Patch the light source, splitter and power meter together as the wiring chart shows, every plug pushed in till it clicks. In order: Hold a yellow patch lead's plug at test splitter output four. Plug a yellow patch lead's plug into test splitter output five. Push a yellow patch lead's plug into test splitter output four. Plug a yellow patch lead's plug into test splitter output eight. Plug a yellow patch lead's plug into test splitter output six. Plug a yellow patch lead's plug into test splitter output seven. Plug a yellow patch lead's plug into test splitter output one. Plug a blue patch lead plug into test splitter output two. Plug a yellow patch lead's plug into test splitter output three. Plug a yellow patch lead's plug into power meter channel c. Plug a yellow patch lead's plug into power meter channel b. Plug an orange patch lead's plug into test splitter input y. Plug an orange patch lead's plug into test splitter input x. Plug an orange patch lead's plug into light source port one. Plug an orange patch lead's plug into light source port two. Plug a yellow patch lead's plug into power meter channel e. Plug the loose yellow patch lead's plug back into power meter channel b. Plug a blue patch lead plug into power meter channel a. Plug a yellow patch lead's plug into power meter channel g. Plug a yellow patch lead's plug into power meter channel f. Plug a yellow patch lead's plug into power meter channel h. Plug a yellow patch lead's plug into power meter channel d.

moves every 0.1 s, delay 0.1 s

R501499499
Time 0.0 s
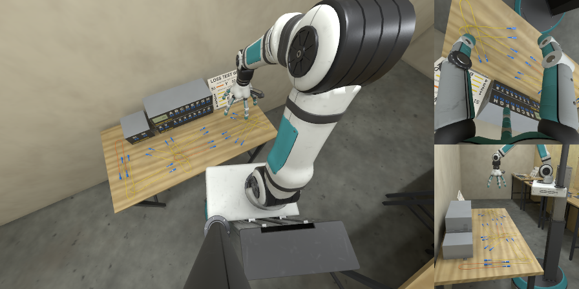C565 R523654382500600500400500493158t500410647i585472647m553573647r447573647l415472647e534531301

Ri502499499l498499499
Ri510497495l490497495
Ri519494490l481494490
Ri518494489l482494489
Ri517495487l483495487
hold
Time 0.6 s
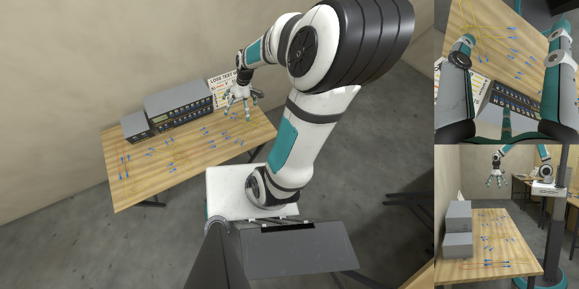C565 R523654382500600500400500493158t500410647i604466637m553573647r447573647l396466637e534531301

Ri509497492l491497492
hold
Ri504498496l496498496
R494503497500497500500t500504500m498497500r502497500
R482510494499493499500t500507500m496494500r504494500
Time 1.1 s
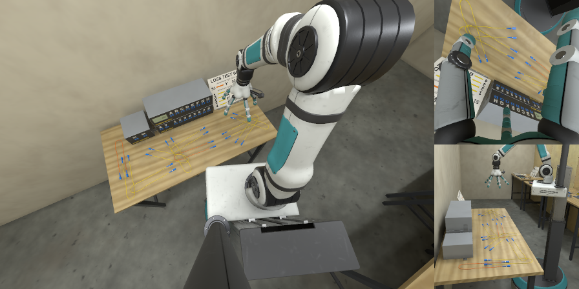C565 R522655382500600500400500491158t500411647i612463630m552572647r448572647l388463630e534531301

R469517490499486497500t500510500m494492500r506492500
R459522488501478494500t500510500m494492500r506492500
R454525486502473493500t500508500m494492500r506492500
R453525485503471494500t500506500m494492500r506492500
R453525485503471495500t500505500m494491500r506491500
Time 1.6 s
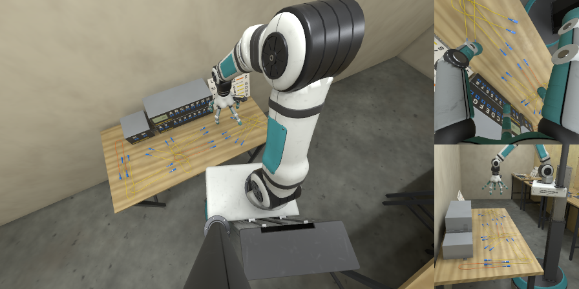C565 R503665377510600502410510457133t500425647i612463629m544560647r456560647l388463629e526533305

R453526485503471496500t500506500m494491500r506491500
R452526486504471497500t500507500m494491500r506491500
R452526485504472497500t500508500m493491500r507491500
R451526484504472498500t500508500m493491500r507491500
R451527485504472499500t500508500m493491500r507491500
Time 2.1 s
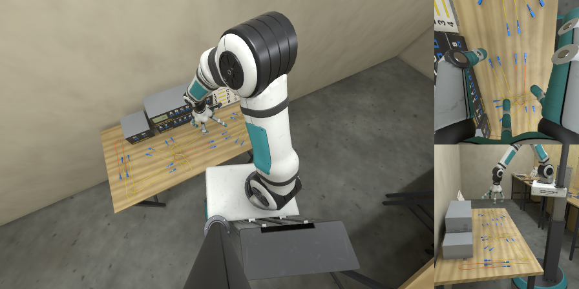C565 R476680370514598515447520418104t500436647i612463629m534547647r466547647l388463629e510539309

R451527485503473499500t500508500m493491500r507491500
R451527485503473500500t500508499m493491496r507491496
R451527485504474501500t500508499m493491492r507491492
R452527485504475502500t500509500m494491489r506491489
R452526486503475503500t500510499m494492490r506492490
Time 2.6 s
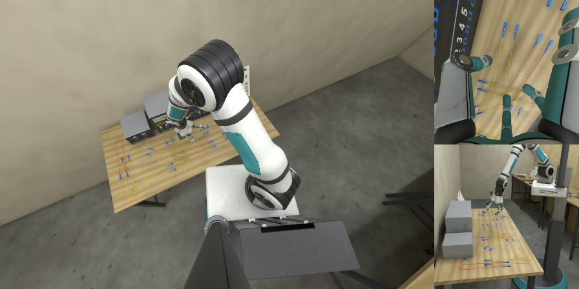C565 R449696363505596526494527404071t500448646i612463629m523532641r477532641l388463629e492549310

R452526486503476503500t500511494m494492493r506492493
R458523488503482503500t500511491m494491497r506491497
R468517491502490502500t500510489m494491499r506491499
R481509495501496502500t500510492m497495500r503495500
Rt500510495m497496499r503496499
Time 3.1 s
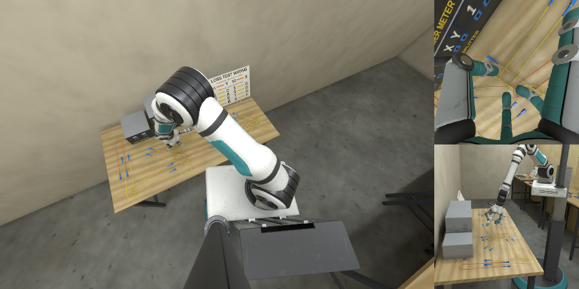C565 R426708357493595530524531408038t500466636i612463629m514519633r486519633l388463629e478561309

R501499499t500508498
Rt500506500
R501499500500500500500t500505500m499499500r501499500
Rt500501500
R501499499t500503498i499501501m498498499r502498499l501501501 B501499501
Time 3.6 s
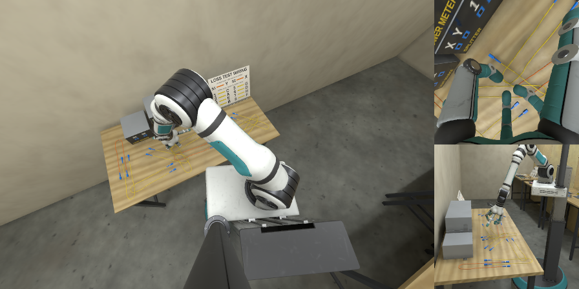C565 R425708357492595530524531408026t500477633i612463629m512516632r488516632l388463629e477563309

Rt500503500i501500500m500500501r501500500l499500500 B505492510
Rt500503499i499500501m499498499r501498499l501500501 B512481526
Rt500500501i501500499m501501501r499501501l499500499 B520469542
Rt500500501 B527460554
B531454562
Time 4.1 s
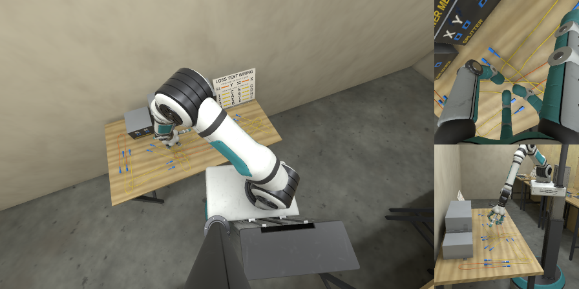C565 R426708357492595530524531408023t500480632i611464631m511515632r489515632l389464631e478562310

B533451566
Ri503499497l497499497 B532453565
B529458559
B524465548
B516475534
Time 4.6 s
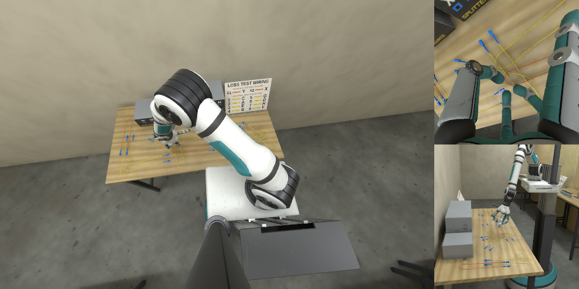C565 R425708356492595530524531408024t500480633i612464630m512516633r488516633l388464630e475563309

B508488517
hold
hold
hold
hold
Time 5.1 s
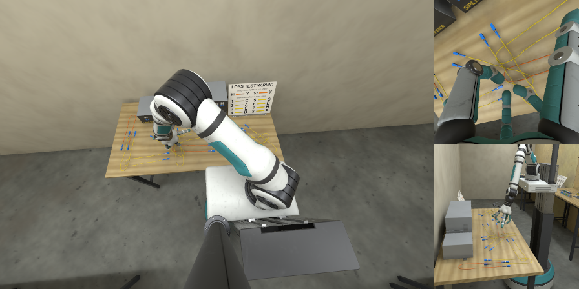C565 R425709356492595530524531408024t500480633i612464630m512516633r488516633l388464630e477563309

hold
hold
hold
R499504511
R497509525
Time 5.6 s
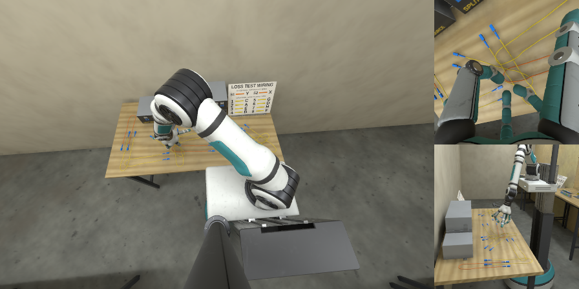C565 R425709357492595530524531408024t500480633i612464630m512516633r488516633l388464630e477563309

R495514540500500499500
R493518549
R493520552500499500500
R493518551500498500500
R495514541500498501500
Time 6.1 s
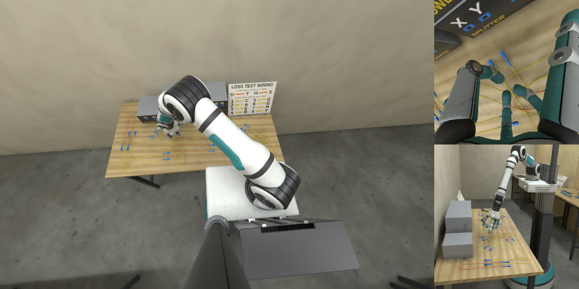C565 R422718381493595529525530408024t500480633i612464630m512516633r488516633l388464630e476577321

R496510529501499502500
R499504515
hold
hold
hold
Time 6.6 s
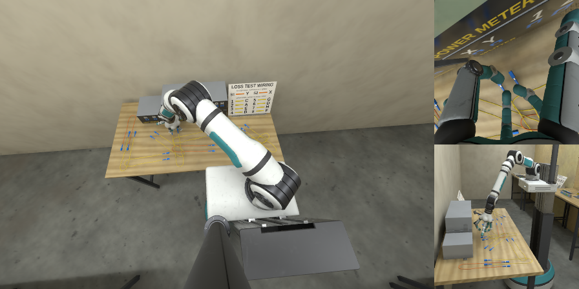C565 R420722392492595529526531408024t500480633i612464630m512516633r488516633l388464630e476586327

hold
hold
R501498498
hold
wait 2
R503511494
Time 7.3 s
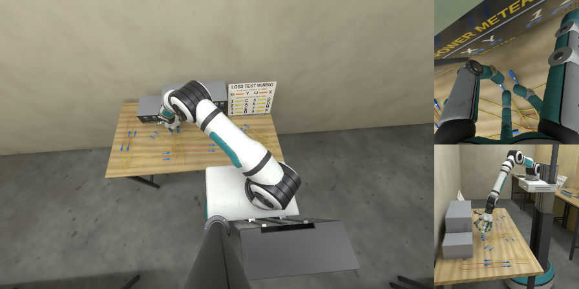C565 R420722392492595530526531409024t500480633i612464630m512516633r488516633l388464630e476586327

R505524490
R506530488
R505527489500501500500
R503520492
R502511496
